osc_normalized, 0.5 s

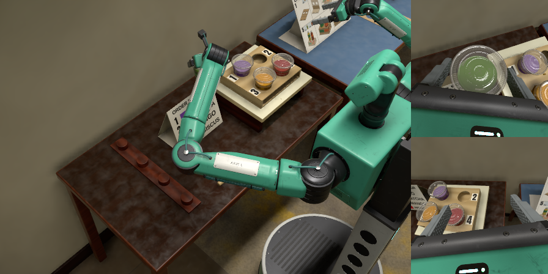R 528 -427 416, 82 22 -53, 26 -97 0, 110. L 713 79 362, 62 -34 -71, -48 -88 0, 100. Base. Camera -230 1053 1526, 44 -46 -77, -72 -69 0

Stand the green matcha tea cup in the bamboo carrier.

[-0.002, -0.002, 0.000, 0.000, 0.000, 0.000, -1.00, -0.036, -0.770, 0.035, 0.000, 0.003, -0.241, -0.67, 0.000, 0.000, 0.000]
